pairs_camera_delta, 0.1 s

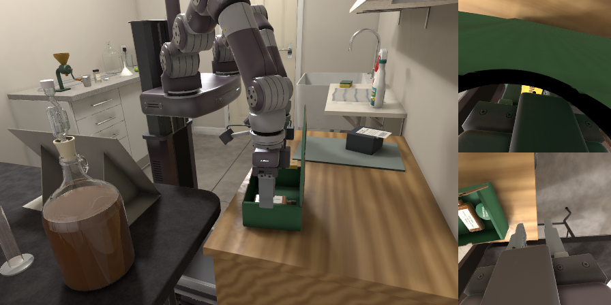R 83 96 645, 5 92 39, -21 39 -90, 34. L 151 28 926, 5 91 40, -21 40 -89, 39. Base. Camera 519, -5 -92 -40

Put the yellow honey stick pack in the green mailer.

R: position x=+0 y=+0 z=+0 | L: position x=+1 y=+6 z=+2 rotation rx=-0.1 ry=+0.0 rz=+0.0 grip=-2 | base forward=+0 left=+0 turn_left=+0.0
